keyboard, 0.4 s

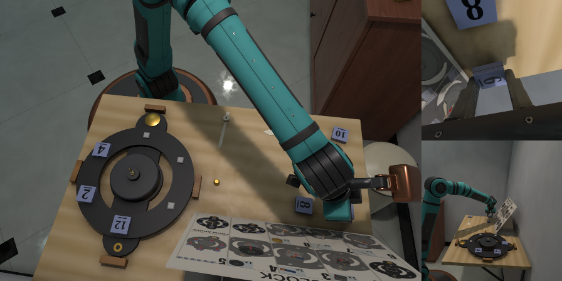R 293 700 193, 48 87 -8, 16 0 99, 39. Base. Camera 741, -2 88 47, 100 3 0

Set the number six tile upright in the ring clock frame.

> a80 r22 w34 e26 x10
